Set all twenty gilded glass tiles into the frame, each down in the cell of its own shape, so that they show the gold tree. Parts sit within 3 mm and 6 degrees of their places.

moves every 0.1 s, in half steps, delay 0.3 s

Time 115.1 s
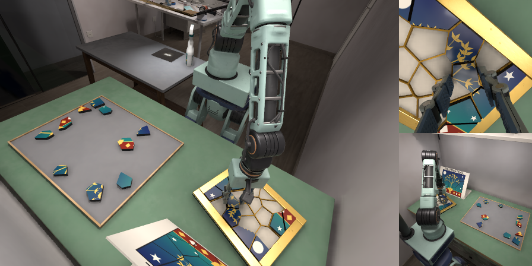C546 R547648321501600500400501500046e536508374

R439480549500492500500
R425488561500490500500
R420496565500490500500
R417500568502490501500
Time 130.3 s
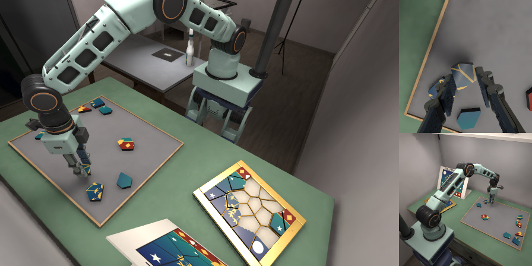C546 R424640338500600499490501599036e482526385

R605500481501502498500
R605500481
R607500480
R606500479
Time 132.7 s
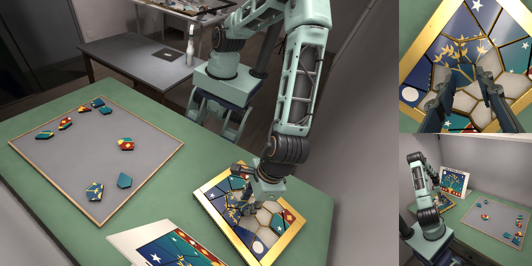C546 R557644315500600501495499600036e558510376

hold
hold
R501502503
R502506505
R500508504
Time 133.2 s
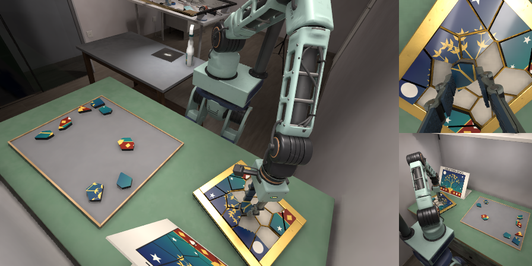C546 R558644315501600500495500600036e558511376

R500508500
R500510500
R500510500
R500508500
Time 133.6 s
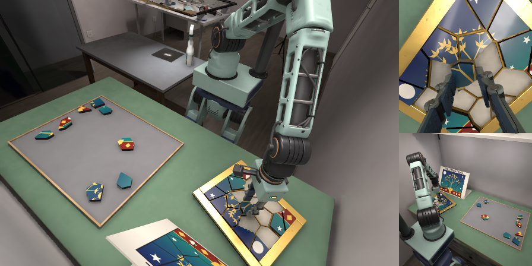C546 R558645315501600500495500600036e559511376

R500508500
R500510500
R500508500
R500504500
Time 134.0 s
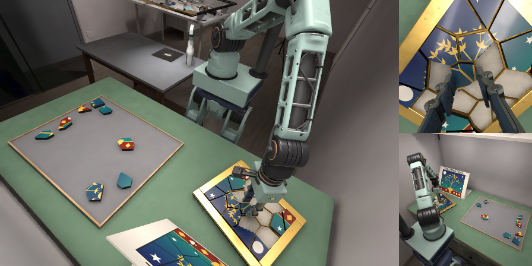C546 R558647315501600500495500600036e559512375

hold
hold
R500502500500500500515
R500502500500500500506
hold
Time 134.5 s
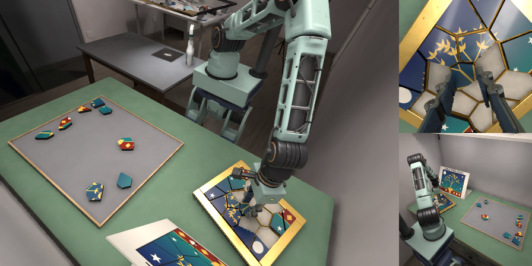C546 R558649315501600500495500600036e559513374

hold
R498496499
R498492499
R494484504
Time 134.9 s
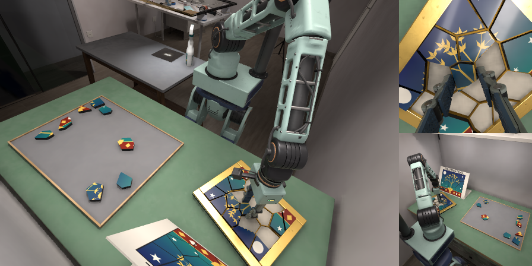C546 R558649315501600500495500600042e559513374

R487476510500498500500
R467472520500498500510
R442474536500496500500
R423482549500494500500
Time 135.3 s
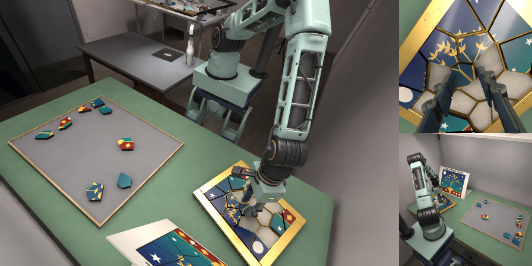C546 R558647316501600500495500600042e558512375

R411492557500494500500
R406498559500494500500
R405500561502494501500
R404500562502494501500
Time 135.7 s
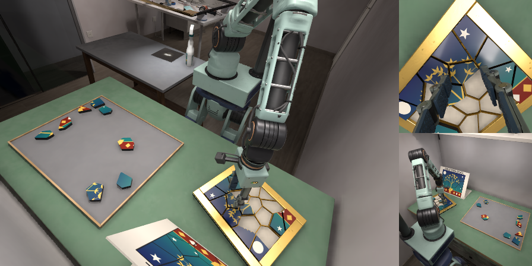C546 R544642324501600500492501600052e552504379

R405500561502494501500
R405500561500494500500
R405500561500494500500
R405500561502494501500
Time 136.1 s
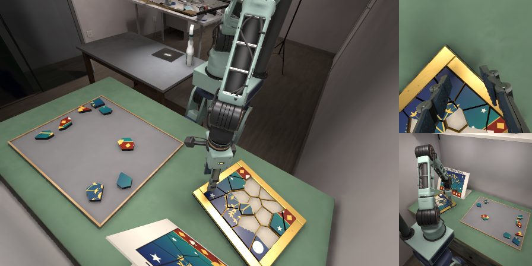C546 R523642337501600499487501599052e539499383

R405500561502494501500
R404500562502494501500
R405500561500494500500
R405500561500494500500
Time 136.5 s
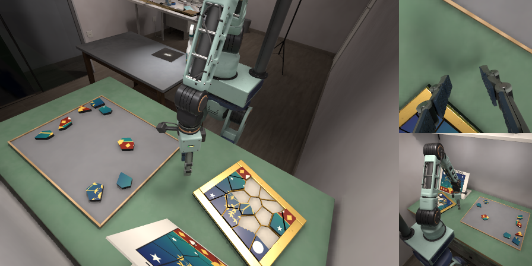C546 R502642350501600499482501598052e524495388

R404500562502494501500
R404500562501494503500
R405500561499494502500
R402500562500494500500
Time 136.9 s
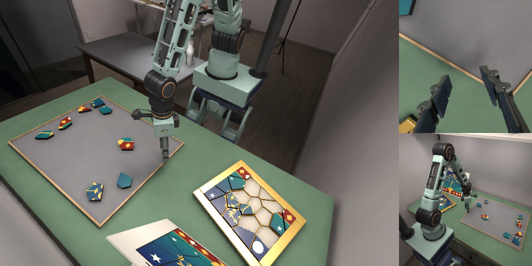C546 R481642364502600499478501597052e510494395

R405500561502496501500
R407500561502496501500
R404500562502494501500
R404500562502494501500
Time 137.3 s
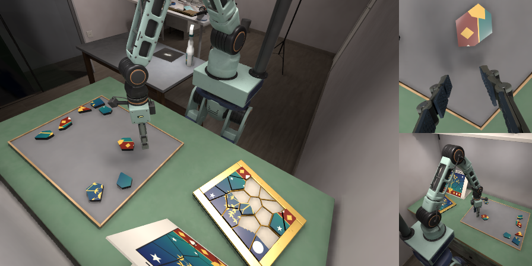C546 R461642377502600499473502596052e497495403

R404500562499494502500
R404500562499494502500
R404500562502494501500
R406500559502494501500
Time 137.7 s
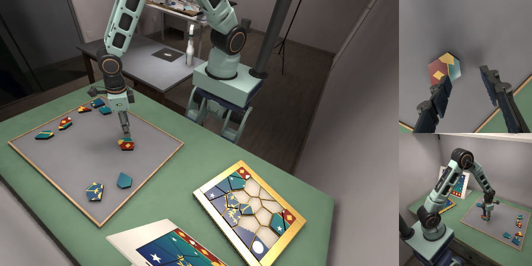C546 R440641390502600500469501595052e485499410

R406500559499494502500
R407500561499494502500
R407500561501494503500
R405504561502494501500
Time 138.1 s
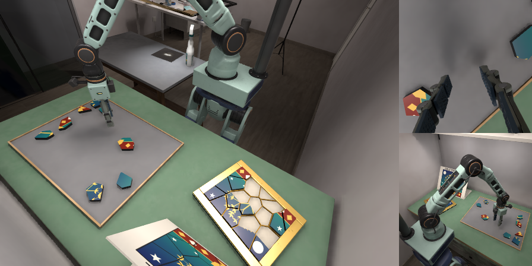C546 R421642401502600500465501594052e475504419

R407508561500494500500
R408512559499494502500
R414516556501494503500
R433514542501496503500
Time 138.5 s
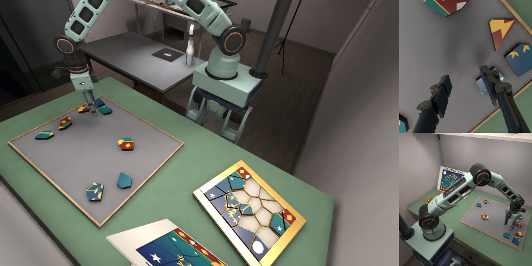C546 R398642416502600500460501592052e464514426

R455510528
R476504514499498502500
R491502505
hold
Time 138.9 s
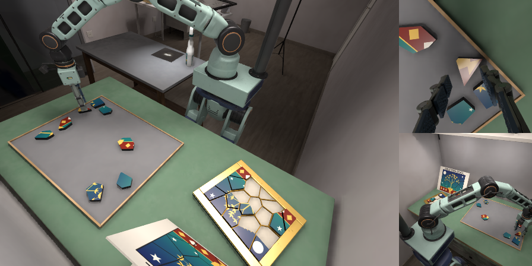C546 R381645427502600499457501590052e455527433

hold
hold
R496508498
R495518498
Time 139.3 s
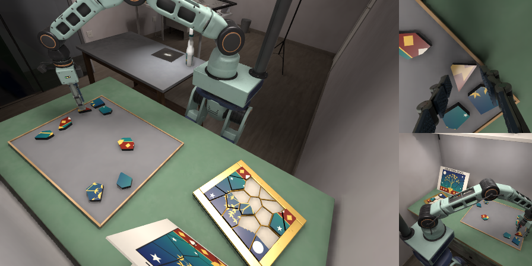C546 R379645428501600499456502590052e454530435

R496520498
R498516499
R500510500
R500506500
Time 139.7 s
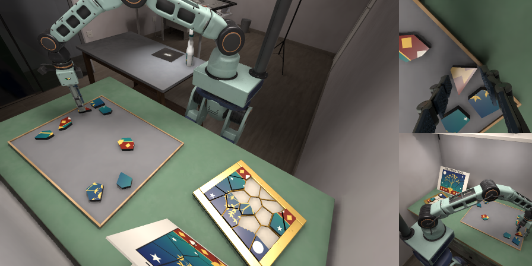C546 R379648428501600499456501590052e453532435

hold
R500502500500500500487
hold
hold
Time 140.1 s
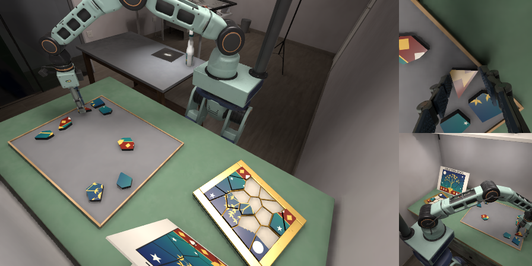C546 R379650428501600499456501590052e453534435

hold
R500498500
R500492500
R501484498
R506474496
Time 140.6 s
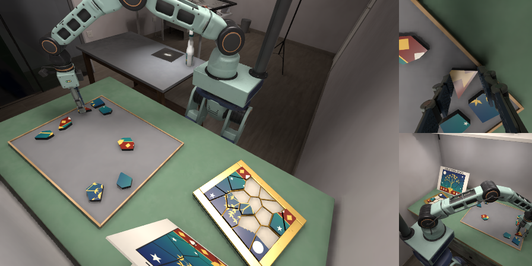C546 R379650428501600499456501590045e453534435

R514464493
R536462483500502500500
R560466470500506500500
R582478460500508500500
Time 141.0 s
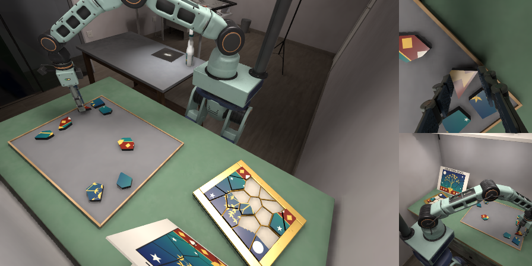C546 R379647427501600499456501590045e454531435

R596488453500508500500
R601496451501508498500
R602498449499508497500
R602500449499508497500
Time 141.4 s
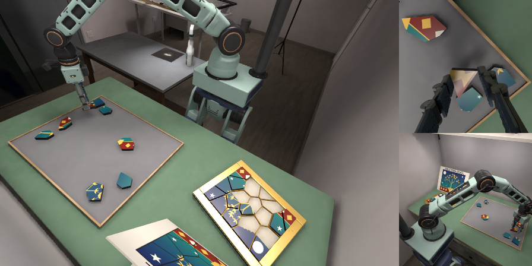C546 R388640423500600499459501591045e461517431

R602500449499508497500
R599500450501508498500
R600500448501508498500
R602500449499508497500
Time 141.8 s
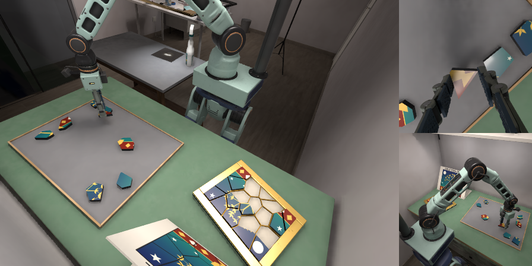C546 R413639411500600499465501594045e472505424

R602500449499508497500
R599500450499508497500
R602500449501508498500
R602502449500508500500
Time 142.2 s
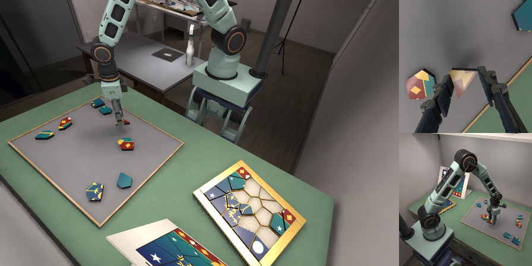C546 R436639400500600499471501596045e483497417

R602500447498508499500
R602500449499508497500
R601500451501508498500
R602500449501508498500
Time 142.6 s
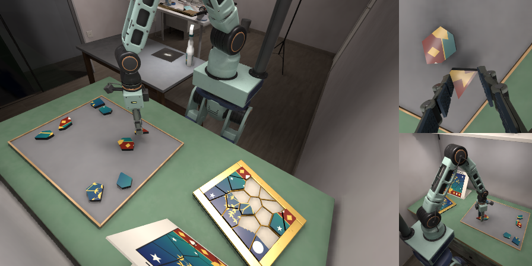C546 R457640389500600499477501597045e494492410

R600500448498508499500
R602500449498508499500
R602500449499508497500
R600500448501508498500
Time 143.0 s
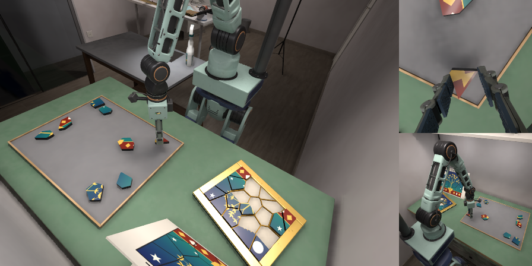C546 R477640380500600500483500598045e508490403

R602500449501508498500
R603500450500508500500
R602500449498508499500
R602500449499508497500
